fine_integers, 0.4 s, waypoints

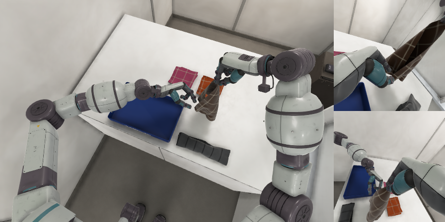R 809 -75 1212, -16 23 -96, 40 91 15, 0, tips 17 49 153, 25 62 154, 9 56 78. L 780 10 973, -19 -88 -44, -98 21 0, 7, tips 21 -38 153, 24 -78 155, 9 -54 93. Base. Camera 404 -83 1847, 30 20 -93, 45 -89 -4
80904,-7517,121228,-5753,-28660,-2837,0,1735,4913,15282,2540,6208,15431,871,5591,7843,78036,1033,97309,13394,-16602,8377,709,2137,-3843,15306,2364,-7768,15504,875,-5415,9307,0,0,0

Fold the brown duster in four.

80901,-7518,121237,-5761,-28658,-2837,0,2284,6244,14885,2766,4919,14916,873,5599,7905,77971,794,97164,13394,-16603,8379,740,2180,-3857,15304,2340,-7745,15513,874,-5422,9246,1,11,2
